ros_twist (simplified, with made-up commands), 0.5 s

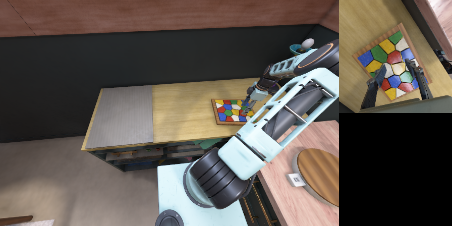R 438 -425 905, 0 0 -100, -92 40 0, 66. Base. Head -6 54. Camera -8 127 1540, 58 -6 -81, -10 -100 0

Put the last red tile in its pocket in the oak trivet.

twist: {linear: {x: 0.025, y: 0.165, z: 0.130}, angular: {x: 0.01, y: -0.01, z: 0.00}}
gripper: {position: 0.066}
cmd_vel: {linear: {x: 0.000, y: 0.000}, angular: {z: 0.000}}
head: {pan: 0.00, tilt: 0.00}
